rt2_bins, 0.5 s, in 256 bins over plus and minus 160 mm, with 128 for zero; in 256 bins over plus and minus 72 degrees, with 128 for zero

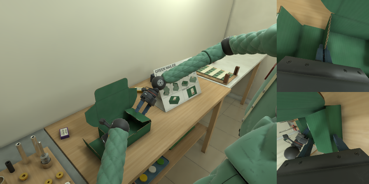R 668 -163 102, 15 71 -68, -14 -67 -73, 68. L 724 68 26, 54 -11 -84, -20 -98 0, 3. Base. Camera 211 551 770, 47 -71 -53, -83 -56 2

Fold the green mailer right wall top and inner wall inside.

0 128 133 115 101 134 128 106 128 128 128 128 128 128 255 128 128 128
